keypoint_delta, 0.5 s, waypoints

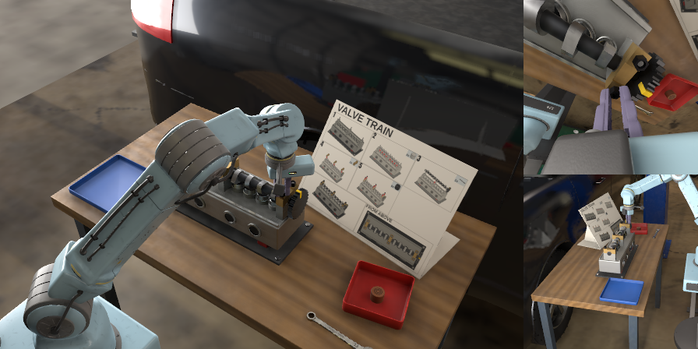R 41 837 941, 1 100 0, 99 -1 16, 12. Base. Camera 1030, 0 64 77, 100 0 0

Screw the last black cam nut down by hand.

R502500506518500519480500477 B500500500
